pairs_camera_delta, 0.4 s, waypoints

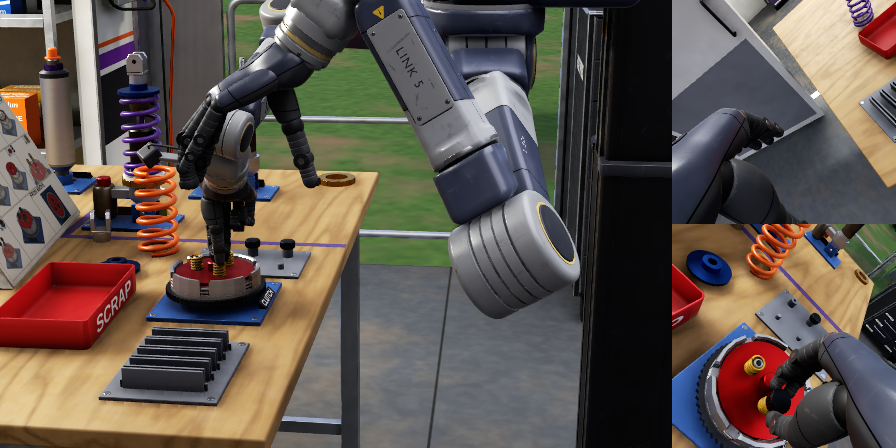R -172 42 1646, 0 96 29, -7 -29 95, 18, tips 14 30 124, 24 63 126, 6 64 125, -10 41 57, -21 41 52. L -84 -49 1121, 1 96 29, 99 3 -14, 96, tips 15 12 123, 21 -106 124, 4 -106 125, -13 -107 122, -28 -104 102. Base. Camera 603, -1 -96 -29

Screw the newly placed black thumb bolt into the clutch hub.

R: position x=-1 y=+1 z=+0 rotation rx=+0.3 ry=+11.8 rz=+3.4 grip=+5 thumb thumb_x=+0 thumb_y=-4 thumb_z=+0 index index_x=+0 index_y=+3 index_z=+0 middle middle_x=+0 middle_y=+2 middle_z=+0 ring ring_x=+0 ring_y=-1 ring_z=+1 little little_x=+1 little_y=-1 little_z=+0 | L: position x=+0 y=+0 z=+0 | base forward=+0 left=+0 turn_left=+0.0
